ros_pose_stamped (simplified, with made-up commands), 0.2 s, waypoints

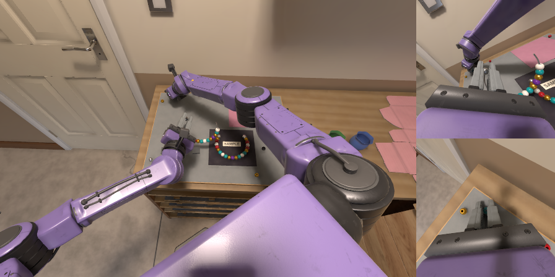R 770 -248 829, 63 12 -77, 18 -98 0, 14. L 494 -193 972, 72 -68 -14, -63 -56 -54, 13. Base. Head -32 58. Camera 108 -37 1504, 44 -28 -85, -54 -84 0
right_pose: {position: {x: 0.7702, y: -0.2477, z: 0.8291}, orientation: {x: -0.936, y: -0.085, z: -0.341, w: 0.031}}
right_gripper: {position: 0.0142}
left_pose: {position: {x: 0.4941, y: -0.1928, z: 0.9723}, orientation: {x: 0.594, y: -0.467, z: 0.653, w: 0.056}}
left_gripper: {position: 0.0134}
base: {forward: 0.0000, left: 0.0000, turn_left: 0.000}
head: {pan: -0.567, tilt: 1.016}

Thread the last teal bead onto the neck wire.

right_pose: {position: {x: 0.7702, y: -0.2477, z: 0.8441}, orientation: {x: -0.936, y: -0.085, z: -0.340, w: 0.032}}
right_gripper: {position: 0.0004}
left_pose: {position: {x: 0.4943, y: -0.1926, z: 0.9722}, orientation: {x: 0.593, y: -0.466, z: 0.654, w: 0.057}}
left_gripper: {position: 0.0002}
head: {pan: -0.560, tilt: 1.016}
